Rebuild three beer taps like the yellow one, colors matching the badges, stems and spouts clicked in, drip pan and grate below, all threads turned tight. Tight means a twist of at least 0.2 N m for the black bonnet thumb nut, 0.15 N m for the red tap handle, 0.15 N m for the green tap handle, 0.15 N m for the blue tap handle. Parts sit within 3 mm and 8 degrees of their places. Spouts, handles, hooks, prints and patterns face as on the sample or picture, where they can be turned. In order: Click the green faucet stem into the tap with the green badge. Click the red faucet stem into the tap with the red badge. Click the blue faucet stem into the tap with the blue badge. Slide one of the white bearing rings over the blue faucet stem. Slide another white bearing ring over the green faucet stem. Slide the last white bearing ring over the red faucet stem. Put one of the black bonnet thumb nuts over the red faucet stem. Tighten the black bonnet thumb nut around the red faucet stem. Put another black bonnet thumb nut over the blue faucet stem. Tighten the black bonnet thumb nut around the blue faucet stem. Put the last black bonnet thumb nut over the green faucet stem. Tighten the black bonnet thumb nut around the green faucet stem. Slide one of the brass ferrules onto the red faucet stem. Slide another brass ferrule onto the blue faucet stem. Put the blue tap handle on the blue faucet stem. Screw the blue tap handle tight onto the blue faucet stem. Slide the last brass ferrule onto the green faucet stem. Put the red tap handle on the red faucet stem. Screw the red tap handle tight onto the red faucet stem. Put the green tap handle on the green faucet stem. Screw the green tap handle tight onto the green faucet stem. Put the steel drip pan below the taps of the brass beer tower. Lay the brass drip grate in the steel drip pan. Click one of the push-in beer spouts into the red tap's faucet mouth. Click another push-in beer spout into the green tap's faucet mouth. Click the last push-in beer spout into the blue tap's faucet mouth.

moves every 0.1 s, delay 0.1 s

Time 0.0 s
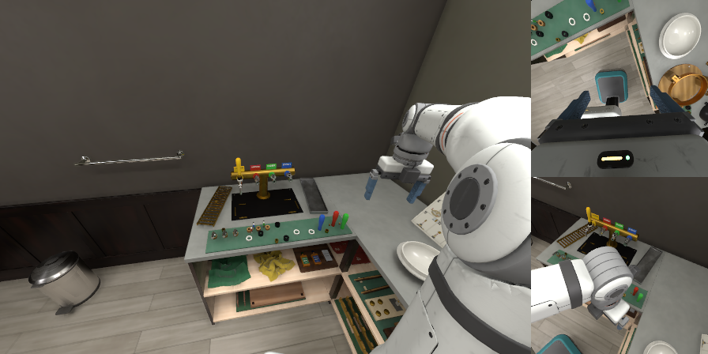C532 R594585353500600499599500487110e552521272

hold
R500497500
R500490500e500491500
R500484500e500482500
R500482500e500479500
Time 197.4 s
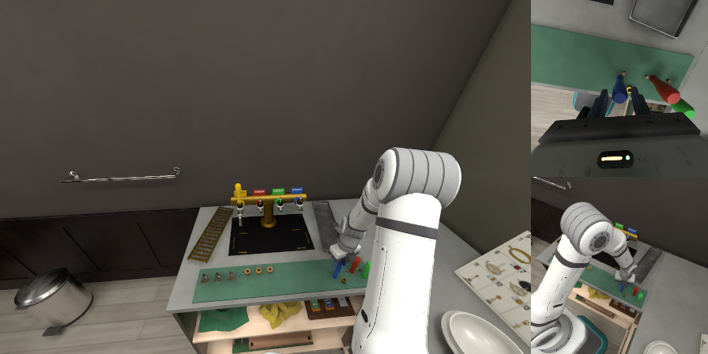C532 R579679358499600499594501534041e563540314

R500508500
hold
hold
R500499500500500500460
hold
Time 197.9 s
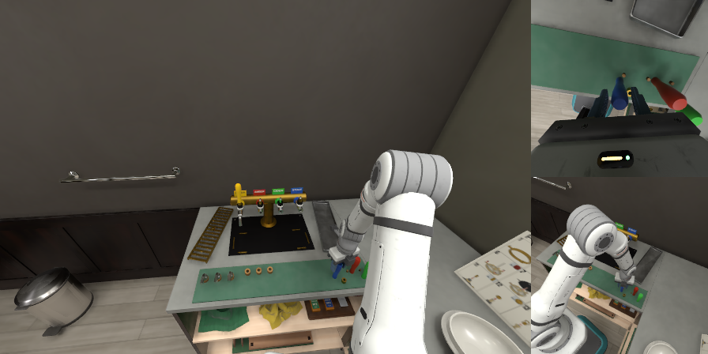C532 R579682358499600500594501534041e564542317

hold
hold
hold
hold
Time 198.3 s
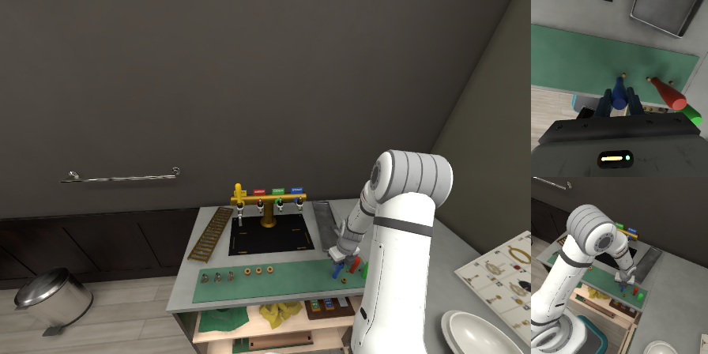C532 R579682358499600500594501534027e564542316

hold
hold
R500493500
R500484501500498499500
R496470508500491499500
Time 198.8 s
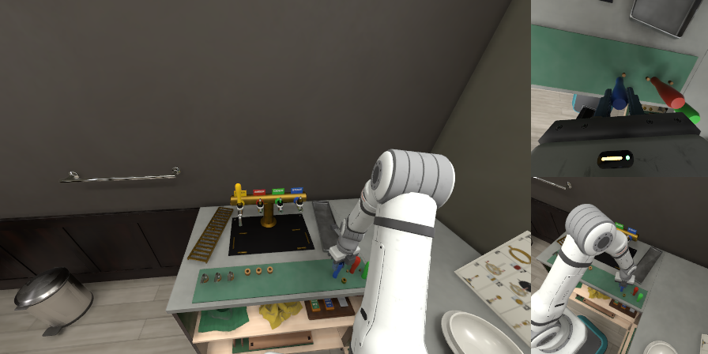C532 R579679358500600499594500535026e563540314

R491461517500482500500
R486460527500472500500
R484464534500464500500
R482466537500460500500
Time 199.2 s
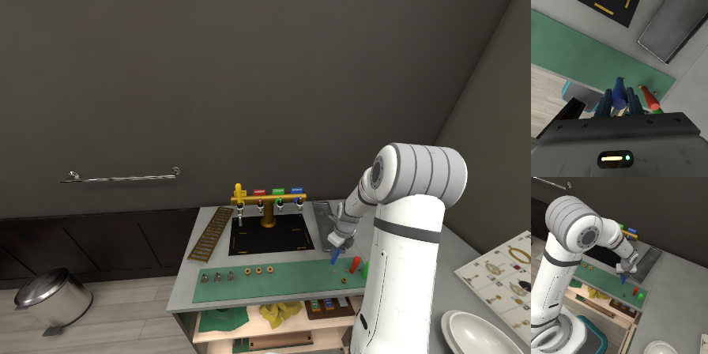C532 R575665367500600500578500562026e559536309

R482466537500460501500
R482465536500460501500
R482466537500460500500
R481467537500460500500
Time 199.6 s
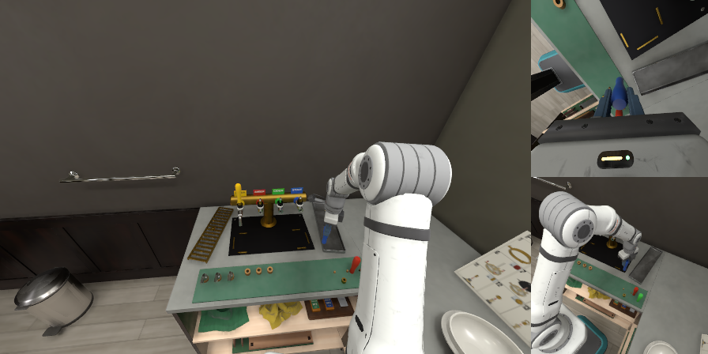C532 R567650383500600499530501595026e554536310

R482467537500461500500
R482466537501461500500
R482465537501460500500
R482466536500460500500
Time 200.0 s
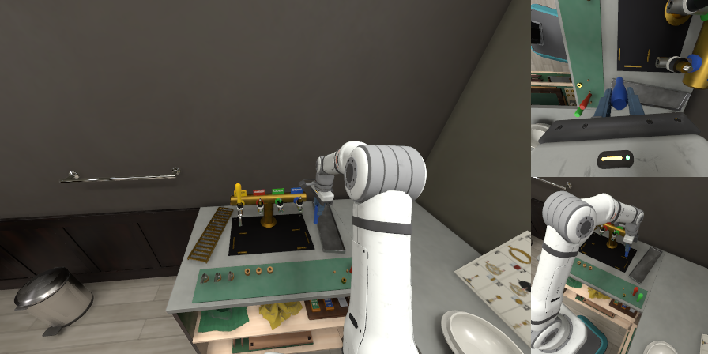C532 R560636399500600499472501596026e550538314

R482466536500460501500
R482467537500460501500
R482468536500460500500
R483473534500463500500
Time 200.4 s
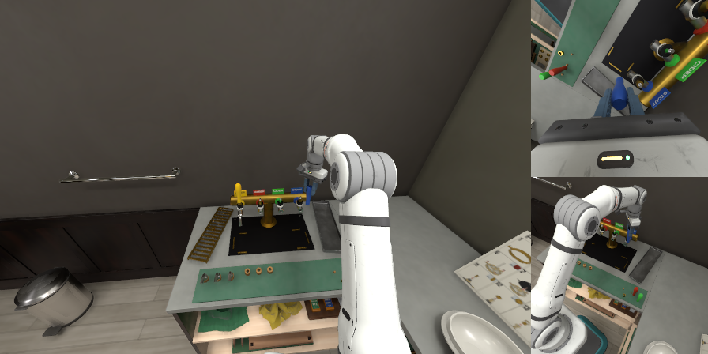C532 R552621414500600499423501564026e547545323

R485480530501468500500
R491495519501479500500
R496508509500490500500
R499509502
